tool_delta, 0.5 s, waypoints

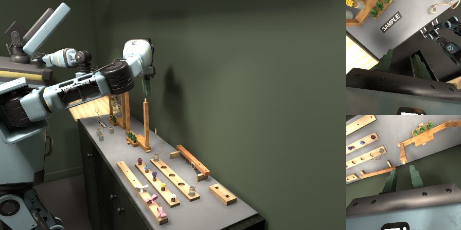R -120 283 1211, 6 100 4, -36 -1 93, 32. L -514 366 1542, 0 100 -2, -35 -2 -94, 51. Base. Camera 602, 0 31 95, 100 -1 0

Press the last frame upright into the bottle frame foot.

R505503516501506497501 L500500500 B500500500
